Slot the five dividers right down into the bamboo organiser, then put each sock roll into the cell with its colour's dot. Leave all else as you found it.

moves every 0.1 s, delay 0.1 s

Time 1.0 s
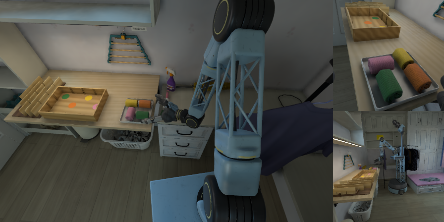C552 R480679394417533545545493589152t500408676i530590678m500590678r470590678e550540359

hold
R500496505500502500500t500503500i500497500m500497500r500497500
R500491512501506500500t500507500i500493500m500493500r500493500
R499484520502510500500t500510500i500490500m500490500r500490500
R498480525502513500500t500510499i500490499m500490499r500490499
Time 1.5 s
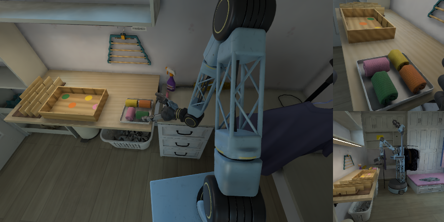C552 R480676397420533550550492586148t500413677i530584679m500584679r470584679e550539357

R499481525502513501500t500509499i500490499m500490499r500490499
R499485520502511501500t500507500i500490500m500490500r500490500
R500491512501507500500t500506500i500490500m500490500r500490500
R500496505t500507500i500490500m500490500r500490500
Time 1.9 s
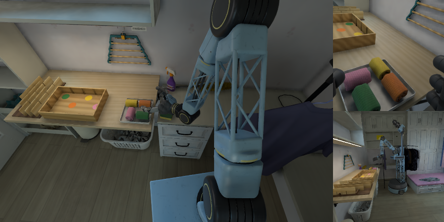C552 R480669407428531563563491577125t500423676i530571678m500571678r470571678e546534352

Rt500507500i500489500m500489500r500489500
Rt500508499i500489500m500489500r500489500
R500500500t500508499i500489500m500489500r500489500
Rt500509500i500489500m500489500r500489500
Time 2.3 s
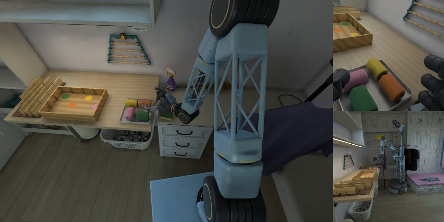C552 R480669407429531564564490576103t500432676i530558678m500558678r470558678e546533351

Rt500509500i500489500m500489500r500489500
Rt500510500i500488500m500488500r500488500
Rt500511500i500488500m500488500r500488500
R500500501t500510500i500488500m500488500r500488500
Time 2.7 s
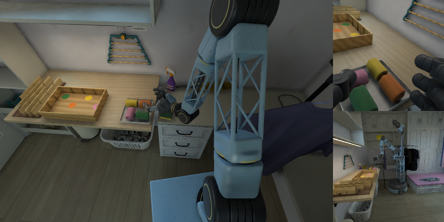C552 R480669407429531564564490576079t500442676i530544678m500544678r470544678e546533351

R500500502500501500500t500510500i500489500m500489500r500489500
R501500503500502500500t500511500i500489500m500489500r500489500
R501500504501503500500t500511500i500488500m500488500r500488500e504502503
R501501507501504500500t500512500i500488500m500488500r500488500e507504504
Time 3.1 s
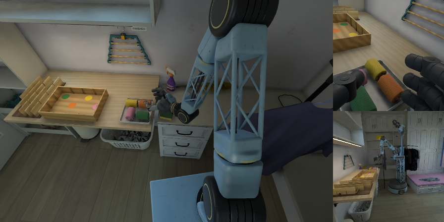C552 R480669408430531565566490575053t500454676i530530678m500530678r470530678e545533351

R502501509500505500500t500512500i500488500m500488500r500488500e507504504
R502501509500506500500t500512500i500495500m500495500r500495500e507503503
R502501509500507500500t500512500i500496500m500496500r500496500e508503504
R503502510499508500500t500512500i500498500m500498500r500498500e510504504
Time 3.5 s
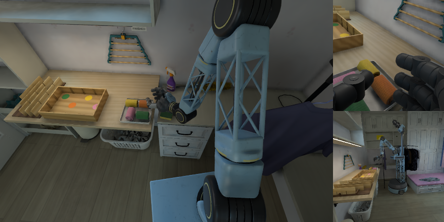C552 R481669412436531570571490570028t500468676i530519678m500519678r470519678e548534353

R503502511499508499500t500512500i500498500m500498500r500498500e511504505
R504502510499509499500t500506498i500495499m500495499r500495499e512505505
R505501510499509499500t500501500i500499500m500499500r500499500e513505505
R506502510498510500500t500502500e514506505
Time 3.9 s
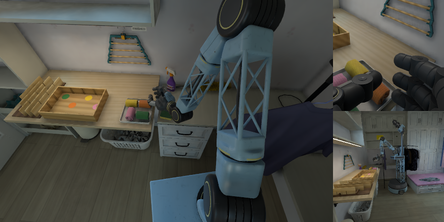C552 R482670417445532577579490560013t500479675i530515678m500515678r470515678e553536355

R506502510497510500500t500506498i500498499m500498499r500498499e515506504
R506503509496510499500t500501500i500501500m500501500r500501500e517506504
R506502508495510499500t500500501i500501500m500501500r500501500e518506503
R506502506495511500500t500500501e518506504
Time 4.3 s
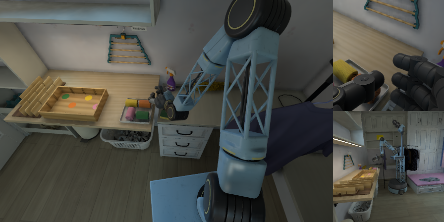C552 R485671421457536583587492549011t500481675i530515678m500515678r470515678e559539357

R506503504494511500500e518507503
R506502502493510500500e520506502
R506501500492509500500e521506501
R505501499492509500500e521507502
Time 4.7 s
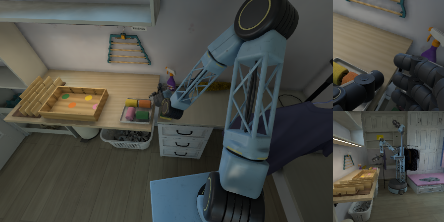C552 R488672423470544585593496536011t500481676i530516678m500516678r470516678e567541358

R504501497491509501500e521507501
R503499496491508501500e521506500
R502498494490507501500e522506499
R501497492490507502500e522507498
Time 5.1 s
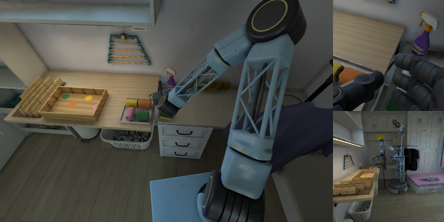C552 R490673422480554581597500524011t500481676i530516678m500516678r470516678e575544359

R499496490490506503500e521506497
R498495489490505503500e521506497
R497494489490504503500e521506497
R497493489490503503500e520506496
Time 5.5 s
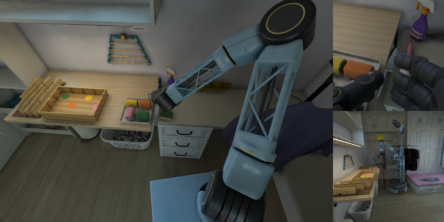C552 R490671417484565574599507515011t500481676i530516678m500516678r470516678e584547358

R496491488491503504500e520505495
R495490488491502504500e519505496
R495490488491502504500e518505496
R495490488492501504500e516504495
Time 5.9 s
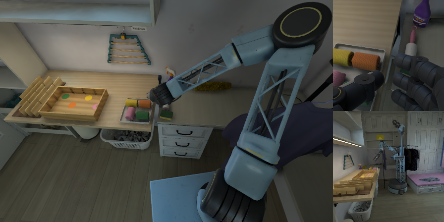C552 R488667412484574565599513510011t500481676i530516678m500516678r470516678e592549356

R495490488493501504500e515504495
R496490490494501504500e514504495
R496490491494500503500e512503496
R496491492495500503500e511503496
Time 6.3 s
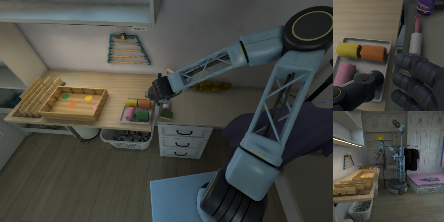C552 R486663407481579558598520506011t500481676i530516678m500516678r470516678e598550354

R496492493496500503500e509502497
R497494494497500503500e507502497
R498495496497500502500e506501498
R498496497e504502499
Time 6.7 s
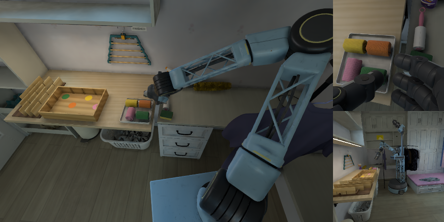C552 R485660404478581554597524505011t500481676i530516678m500516678r470516678e602551353

hold
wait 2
B500500501
B500500505
B500500511
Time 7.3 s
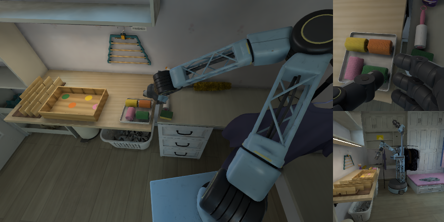C552 R484659404477582553597524505011t500481676i530516678m500516678r470516678e603552353

B500500519
B500500526
R499500499 B500500533
B500500540
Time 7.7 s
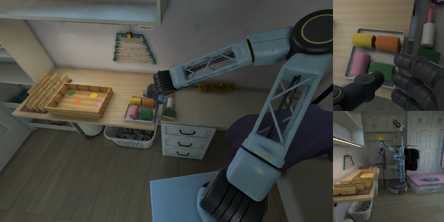C552 R484659404477582553597524505011t500481676i530516678m500516678r470516678e603552353

B500500547
B500500553
R499500499 B500500558
B500500563
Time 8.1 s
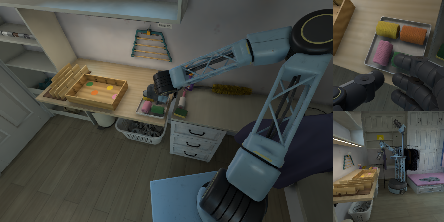C552 R484659404477582553597524505011t500481676i530516678m500516678r470516678e603552353

B500500568
B500500572
B500500575
R499499500 B500500578
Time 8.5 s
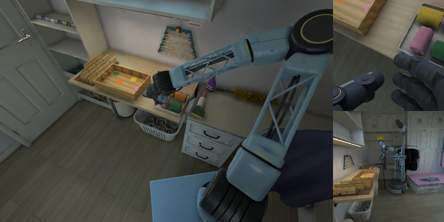C552 R484659404477582553597524505011t500481676i530516678m500516678r470516678e602552353

R499499500500499500500 B500500581
B500500582
B500500583
B500500583
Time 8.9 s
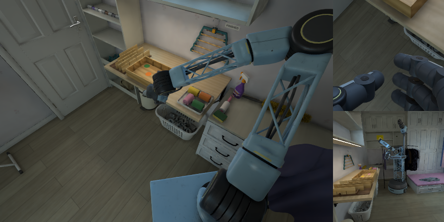C552 R484659404477582552597524506011t500481676i530516678m500516678r470516678e603552353

B500500583
B500500582
B500500580
B500500577
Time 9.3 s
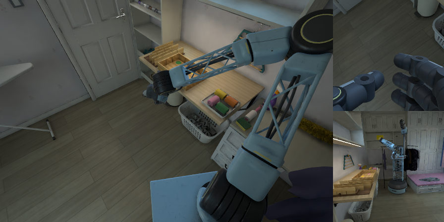C552 R484659404477582552597524506011t500481676i530516678m500516678r470516678e603552353

B500500574
B500500571
R501500500 B500500567
B500500562
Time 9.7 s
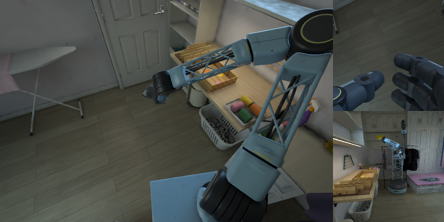C552 R484659404477582553597524506011t500481676i530516678m500516678r470516678e602551353

B500500556
B500500551
B500500545
R501500500 B500500538
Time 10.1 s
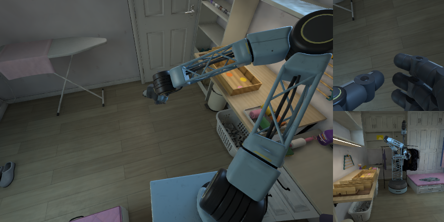C552 R484659404477582553597524506011t500481676i530516678m500516678r470516678e603551353

B500500531
B500500524
B500500517
R501500501500501500500 B500500509
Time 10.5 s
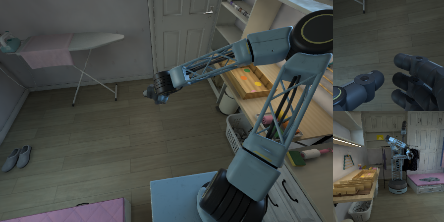C552 R484659404477582553597524506011t500481676i530516678m500516678r470516678e603552352

hold
hold
hold
B501500500
B505500500
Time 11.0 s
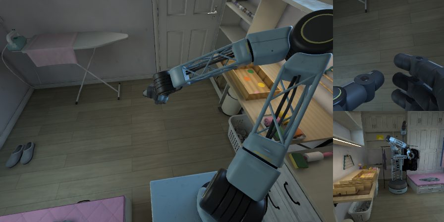C552 R484659404477582553597524505011t500481676i530516678m500516678r470516678e603551353

B511500500
B517500499
B523500499
B529500498
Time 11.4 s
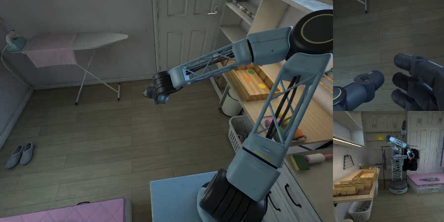C552 R484659404477582553597524505011t500481676i530516678m500516678r470516678e603551353

B535500498
B541500498
B546500498
B551500498
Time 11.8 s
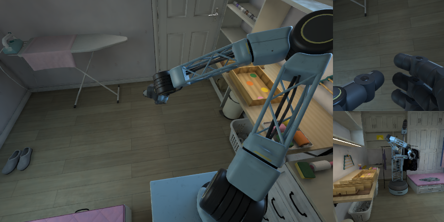C552 R484659404477582553597524505011t500481676i530516678m500516678r470516678e603551353

B556500497
B560500497
B563500497
B567500497
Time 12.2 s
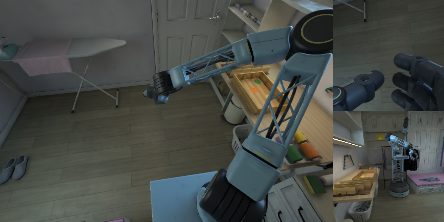C552 R484659404477582553597524505011t500481676i530516678m500516678r470516678e603551353

B570500497
B573500497
B574500496
B576499496
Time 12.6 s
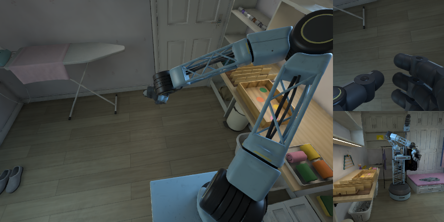C552 R484659404477582553597524505011t500481676i530516678m500516678r470516678e603551352

B577499496
B577500498
B577500499
B577500497
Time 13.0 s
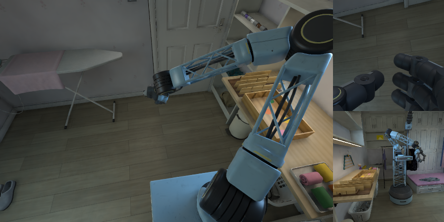C552 R484659404477582553597524505011t500481676i530516678m500516678r470516678e603551352

B576500496
B574500496
B571500496
B569500497
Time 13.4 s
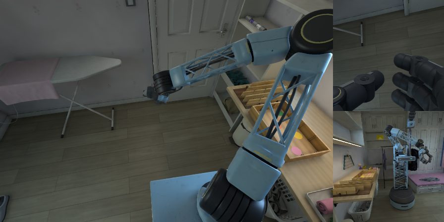C552 R484659404477582553597524505011t500481676i530516678m500516678r470516678e603551352

B566500497
B563500497
B558500497
B554500497
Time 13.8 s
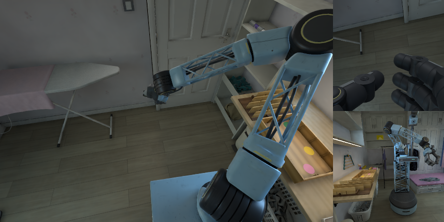C552 R484660404477582553597524505011t500481676i530516678m500516678r470516678e603551352

B550500497
B545500498
B539500498
B533500498
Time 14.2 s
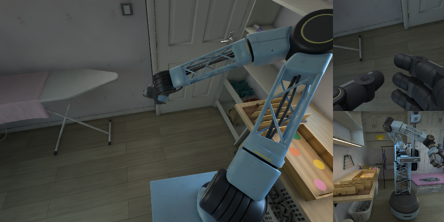C552 R484660404477582553597524505011t500481676i530516678m500516678r470516678e603551352

B528500499
B522500499
B516500500
B509500500
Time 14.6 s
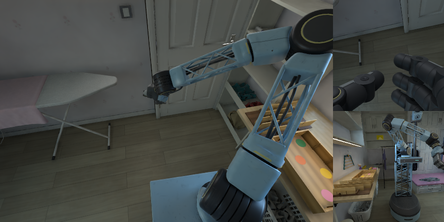C552 R484660404477582553597524505011t500481676i530516678m500516678r470516678e603551352

B503500500
B500500496
B500500490
B500500482
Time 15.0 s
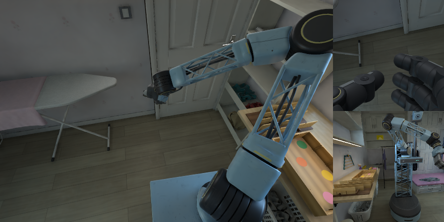C552 R484659404477582553597524505011t500481676i530516678m500516678r470516678e603551353

B500500474
R501500500 B500500467
B500500460
R501500501 B500500454
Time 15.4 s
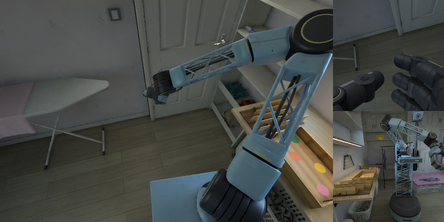C552 R484659404477582553597524505011t500481676i530516678m500516678r470516678e603551353

B500500448
R501499500 B500500443
R501500500 B500500437
B500500433
